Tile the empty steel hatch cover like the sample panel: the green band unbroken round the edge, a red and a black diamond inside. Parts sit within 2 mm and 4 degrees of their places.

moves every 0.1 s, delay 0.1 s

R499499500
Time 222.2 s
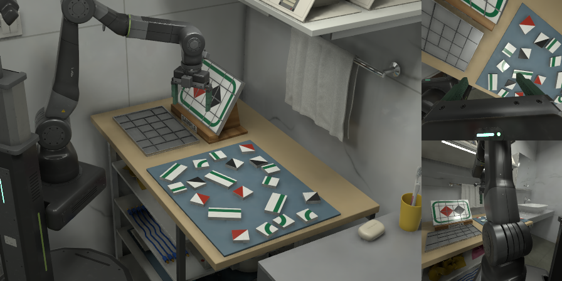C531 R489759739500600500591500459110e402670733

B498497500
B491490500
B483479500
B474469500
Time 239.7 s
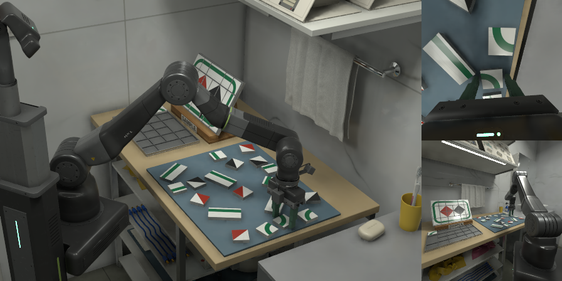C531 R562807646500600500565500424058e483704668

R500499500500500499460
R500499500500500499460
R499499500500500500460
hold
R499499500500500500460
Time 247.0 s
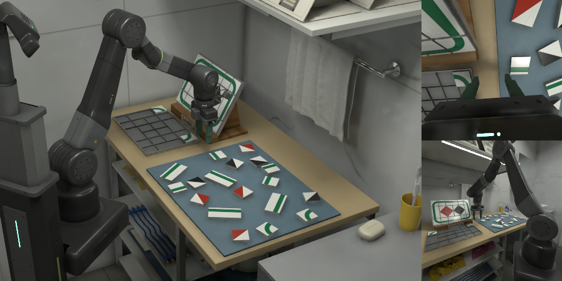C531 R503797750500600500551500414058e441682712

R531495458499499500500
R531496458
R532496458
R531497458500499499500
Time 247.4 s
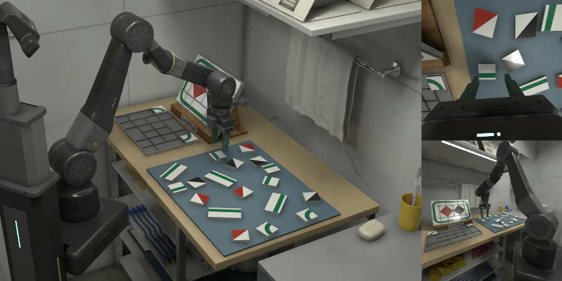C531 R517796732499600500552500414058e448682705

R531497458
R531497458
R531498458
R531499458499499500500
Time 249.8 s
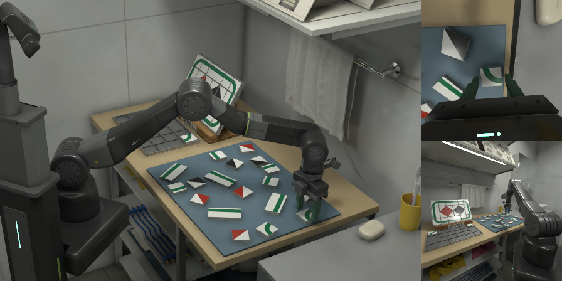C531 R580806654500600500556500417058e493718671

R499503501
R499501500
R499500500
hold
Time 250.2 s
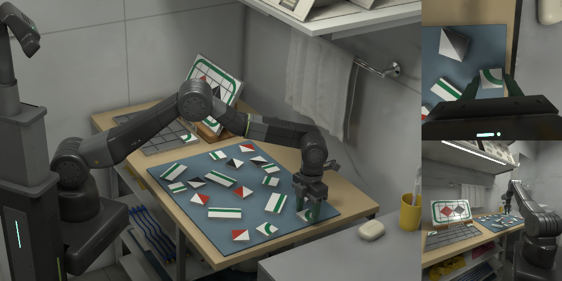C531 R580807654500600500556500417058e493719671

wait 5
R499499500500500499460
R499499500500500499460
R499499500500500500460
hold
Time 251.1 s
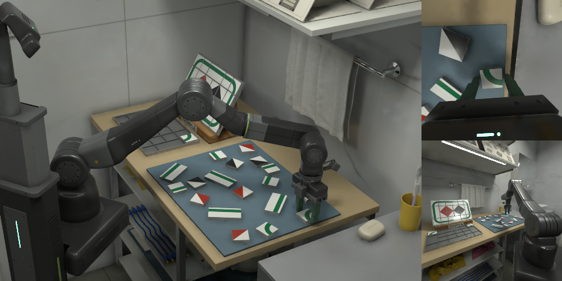C531 R580807654501600500556500417058e493718671

R499499501500500500460
R499499501500500500490
R499495500500500500490
R499487500500500500490
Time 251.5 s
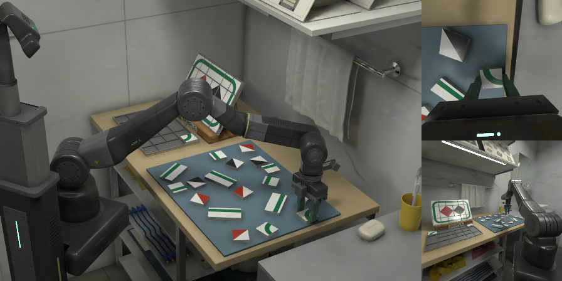C531 R580807654500600500556500417047e493718671

R493481505
R483482516
R473485527
R464489535
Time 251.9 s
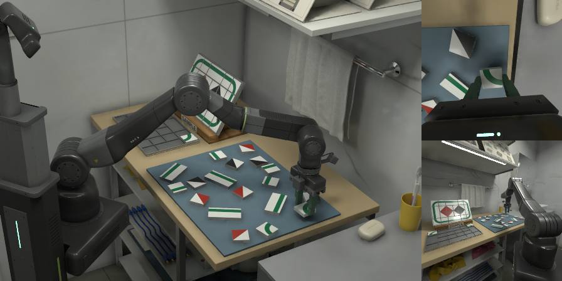C531 R575801658500600500556500417047e487709675

R460492539
R459494539500501500500
R459495539
R459495540
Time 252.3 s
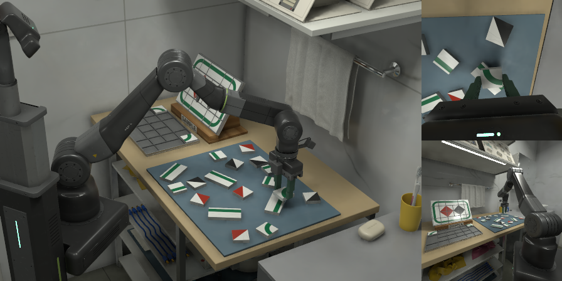C531 R559798674501600500555499416047e474695682

R460495540
R460496540500501501500
R459497539
R459497539
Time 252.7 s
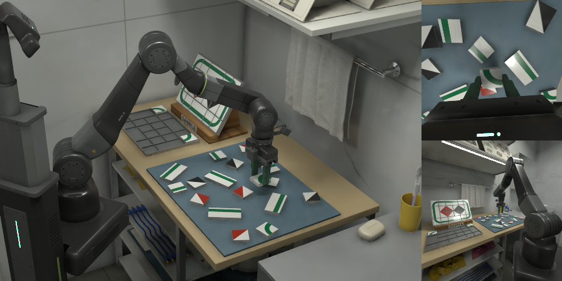C531 R541796691500600500554499416047e461686689

R459497540
R459498540
R459498540501501500500
R459498539
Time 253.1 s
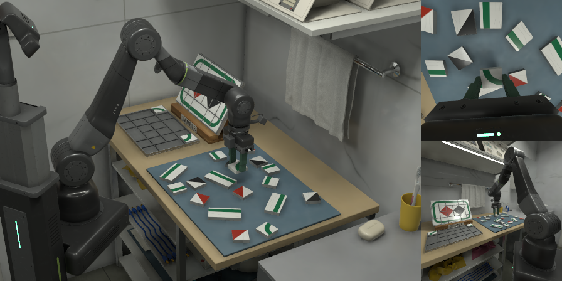C531 R523796708500600499554499416047e449680695

R459498539
R460498540
R460499540500501500500
R459499540
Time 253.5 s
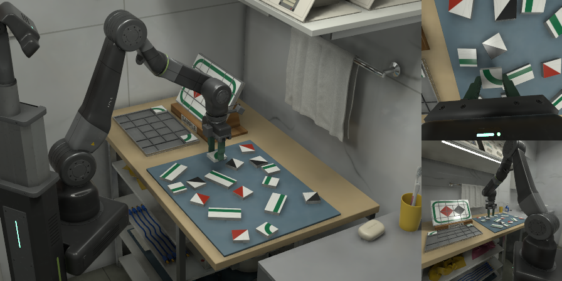C531 R508796723501600500553500415047e441677699

R459499540
R459499539
R460500539
R460500540501501501500
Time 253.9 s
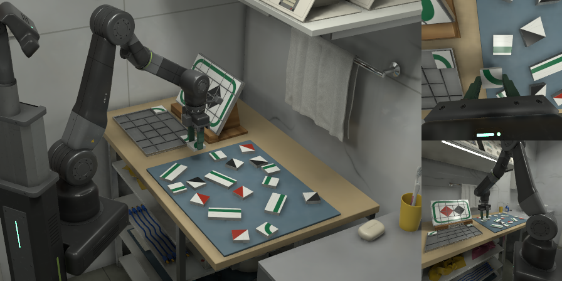C531 R488796742501600499553499415047e429675705

R460500540
R459500540
R459500540
R460501540
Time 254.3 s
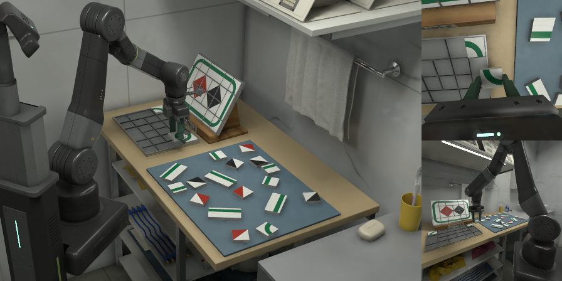C531 R473796756501600500552499414047e423675709

R460501540500501500500
R460501540
R460502540
R460502540501500501500
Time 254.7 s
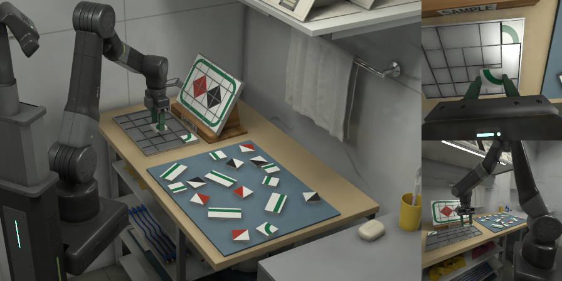C531 R456797773501600499551499414047e416676716

R460503539
R460503539
R461504539501501500500
R463505538
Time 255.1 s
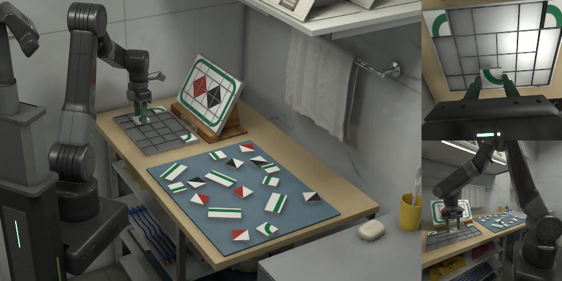C531 R436798792501600500551499414047e408681727

R466505534
R472505528
R479506520
R486507513
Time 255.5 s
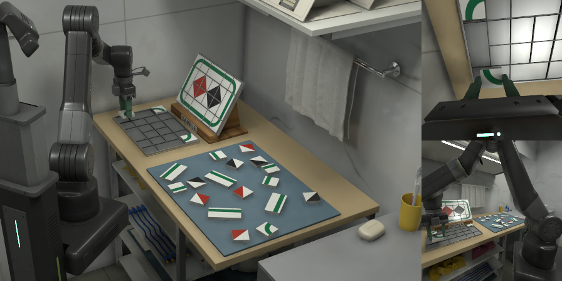C531 R422801805501600500550499413047e402686735

R493505507
R498502502
hold
R500499499
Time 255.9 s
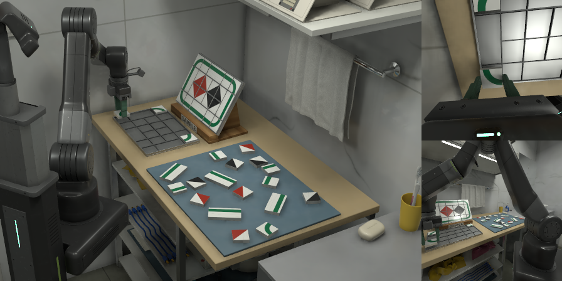C531 R419803808501600500550500413047e401687737

hold
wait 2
R502499498
hold
hold
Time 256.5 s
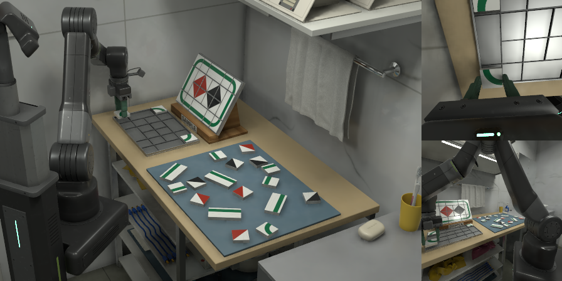C531 R420803808501600500550500413047e402687737

hold
R500502498500501500500
R500505498
R500506498
R500506499
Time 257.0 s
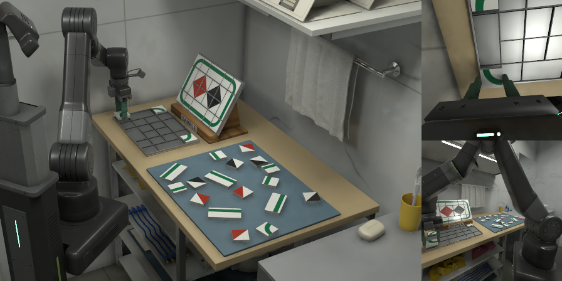C531 R420805808501600500549500413047e402688738

R500505499
R500504499
R500503499
R500502499
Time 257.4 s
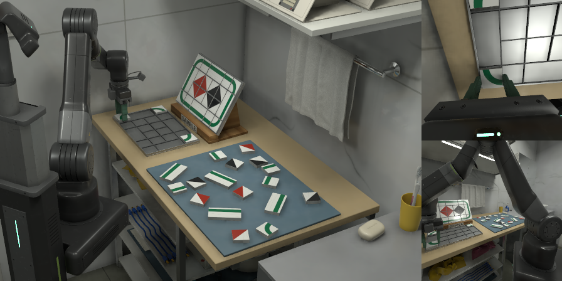C531 R419807808501600500549500413047e402689739

R500501499
hold
hold
R501499499500500500511
hold
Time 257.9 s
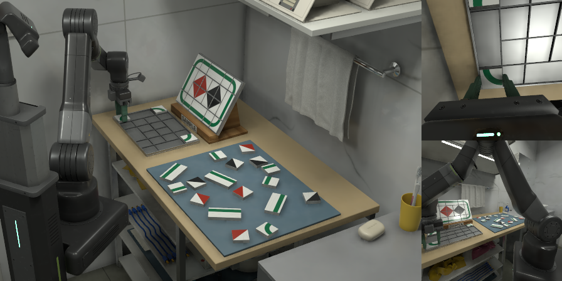C531 R419808808501600500549500413047e402689739

hold
hold
R500495499
R500488499
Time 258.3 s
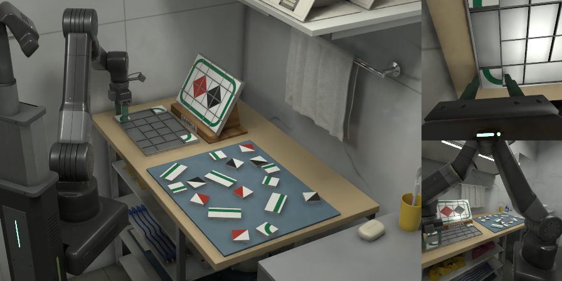C531 R420807807501600500549500413058e402689739

R505483492500502500500
R513484480500504500500
R522486469500506501500
R528489461500508501500
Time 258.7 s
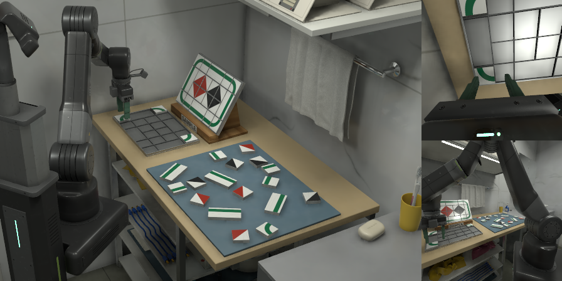C531 R425801800500600500545500411058e404684732

R531491457500509500500
R532493455500510499500
R532494455500510500500
R531495455499510500500
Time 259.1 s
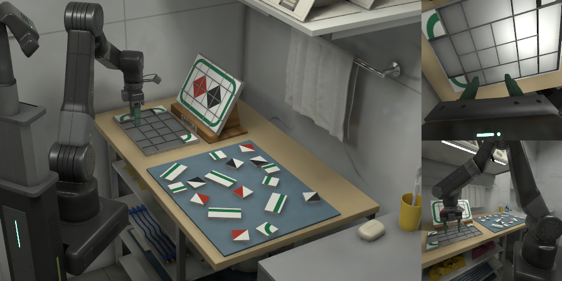C531 R437798785500600500533500406058e408679723

R531496455499509500500
R532496455500509499500
R532496455500510499500
R531497455499510500500
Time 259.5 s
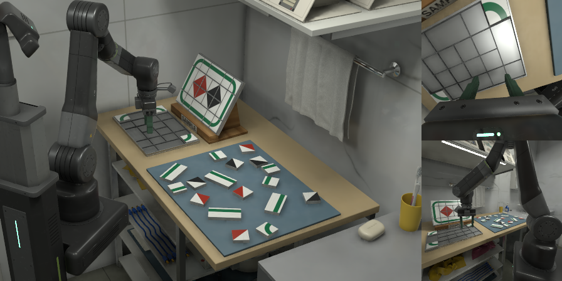C531 R451797766500600500520500402058e413674712

R531497455499509500500
R532497455500509499500
R532498455500510499500
R532498455499510500500
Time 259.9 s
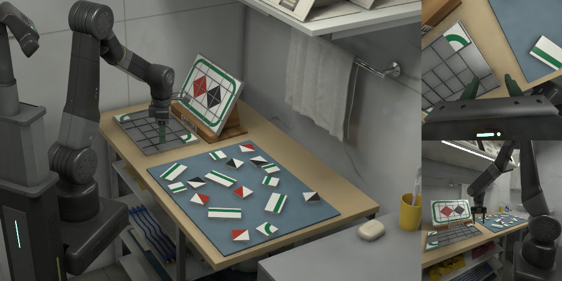C531 R467796745500600501504501400058e419671700

R532498456499509500500
R532499456499509499500
R531499455499510499500
R531499455499510499500
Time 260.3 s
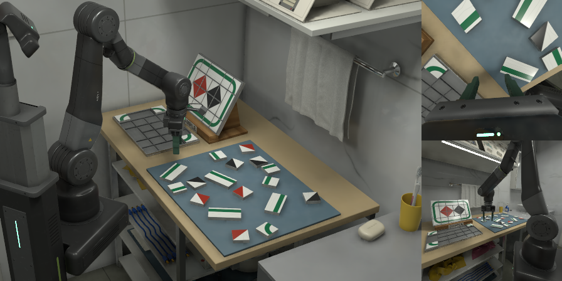C531 R479795728500600500491500400058e422671696

R532499455499509499500
R532499456499509500500
R532499456500510500500
R532500456500510499500
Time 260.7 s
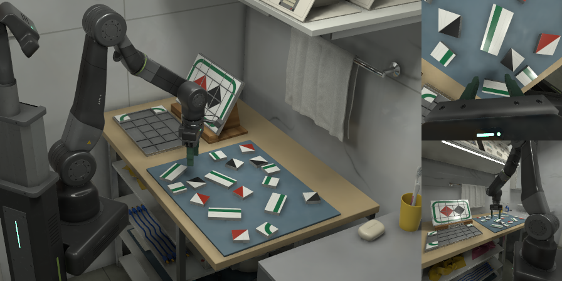C531 R493795710499600500477500403058e429671691

R533500455499509499500
R532501455499509500500
R532501456499510500500
R532501456499510499500
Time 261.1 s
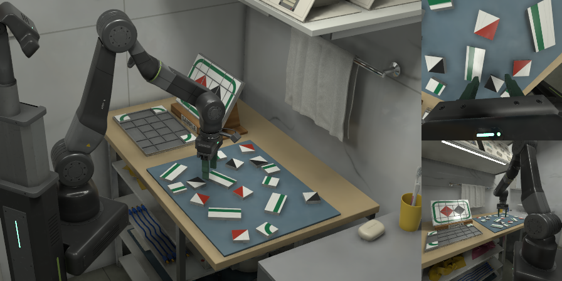C531 R509795688499600500462500408058e440674685

R532501456499509499500
R532501456499509500500
R532502456499510500500
R532502456500510499500
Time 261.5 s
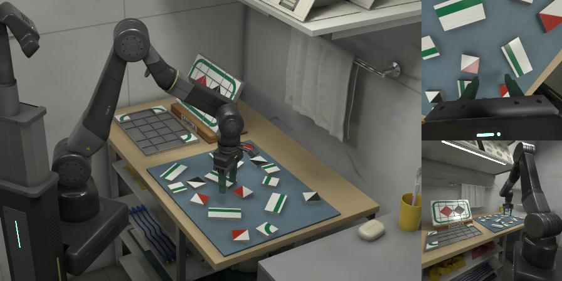C531 R523796670499600500449500414058e452679678

R531502456500509499500
R531503456499509500500
R531504457499510500500
R529505458500509499500
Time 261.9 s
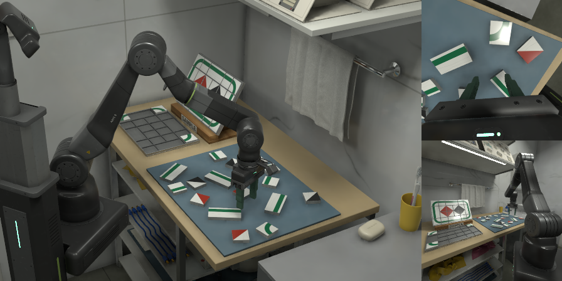C531 R537798651499600500437499422058e464686670

R526506462500508499500
R522507469499507499500
R516507478499505500500
R510507486500503500500
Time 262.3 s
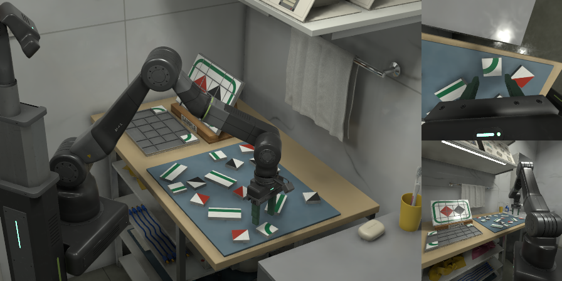C531 R547801638500600500430500429058e472694664

R505509492
R501510497
R500509500
R500507501
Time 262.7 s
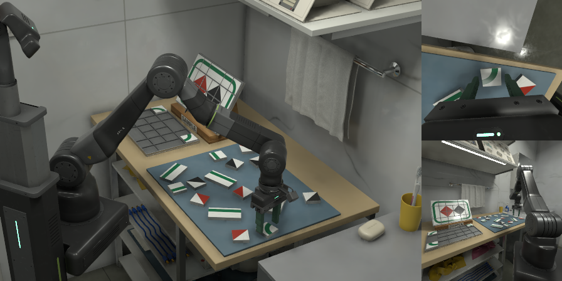C531 R549805635500600500429500430058e475697662

R499505501
R499504501
R499502500
R499501500
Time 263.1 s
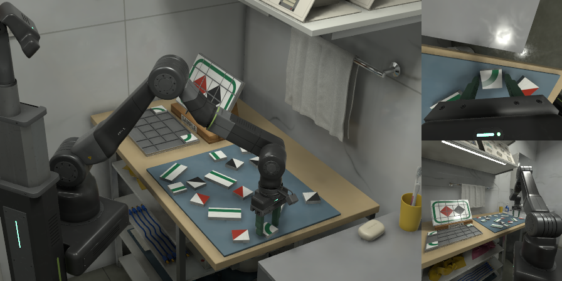C531 R549807636500600500429500429058e476697662

hold
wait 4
R499499502
R498499502
hold
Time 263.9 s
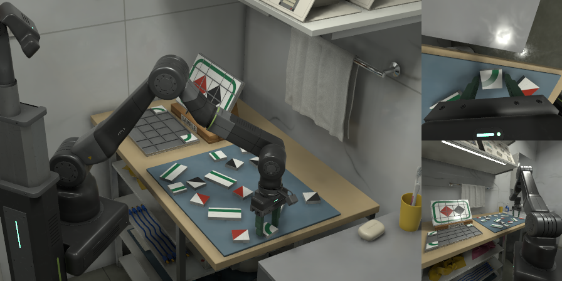C531 R549807636500600500429500429058e476697662

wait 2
R500500500500501500460
R500500500500501500460
R499499500500500500460
hold
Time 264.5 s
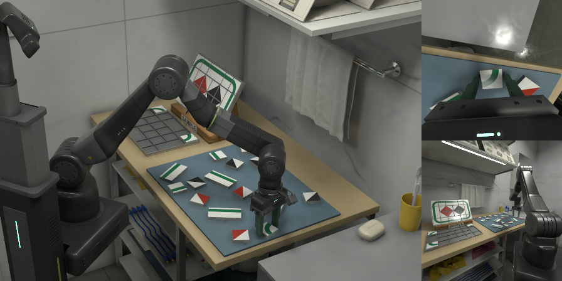C531 R549807636500600500428500430058e476697662

R499499501499500499460
R499500501499500500490
R499495501500500500490
R500488500500500500490
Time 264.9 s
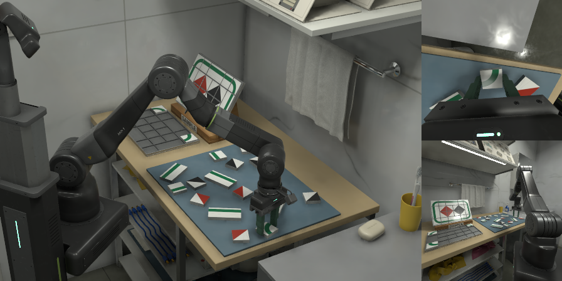C531 R548807636500600499429499430047e475697663

R495482505500498500500
R487481515500495500500
R478483526500492500500
R471487535500489500500
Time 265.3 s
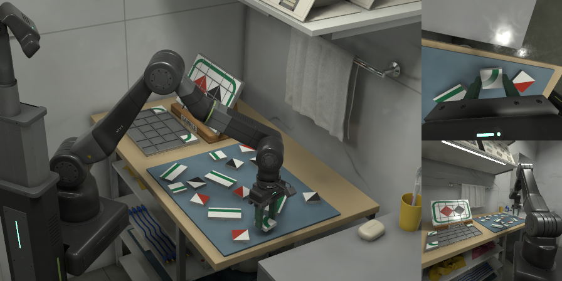C531 R546801639500600500431500428047e472693664

R468491541500487500500
R467494542500487500500
R466495542500487500500
R466496541501487501500
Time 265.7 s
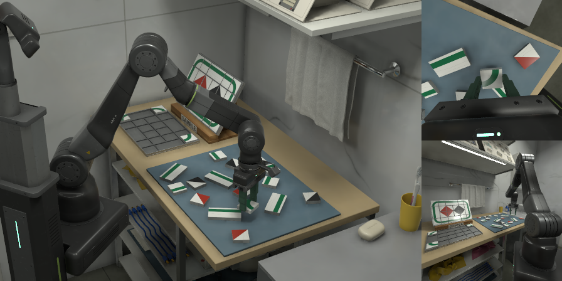C531 R531797657500600499447499415047e457682674

R466496541501487501500
R466497541500487500500
R466497542500486500500
R466498542501486500500
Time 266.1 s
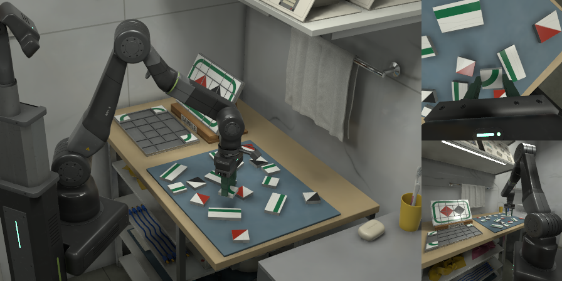C531 R516796674500600499465499406047e445676681

R466499541501487501500
R466499541500487500500
R466499542500487500500
R466499542501487500500
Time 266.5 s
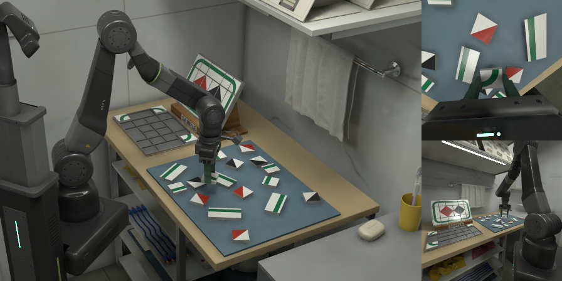C531 R502796692501600499484499401047e434672686

R467499541501487501500
R466500541501487501500
R466501542500487500500
R466501542500487500500
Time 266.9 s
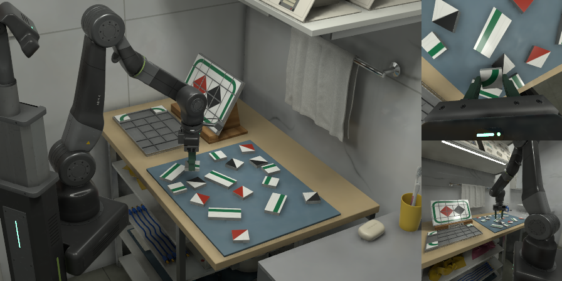C531 R489796707500600499501499400047e427671689

R467501542501487501500
R467502542501487501500
R467503541501487500500
R466503541501487500500
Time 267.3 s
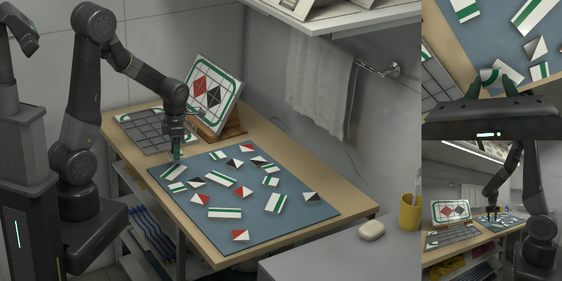C531 R474797724500600499521499402047e420670693

R467504541501487501500
R468506540500487501500
R472507536500489500500
R477507530501491500500
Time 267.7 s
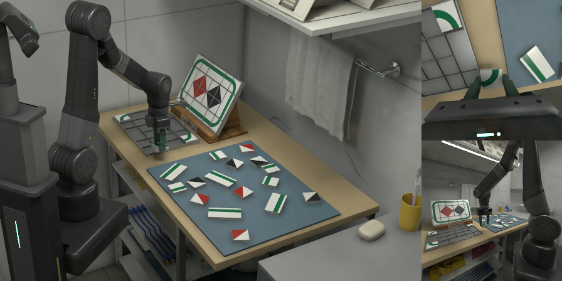C531 R458799743500600499541499409047e415671701

R483508522501493501500
R489508515501495501500
R494506508
hold
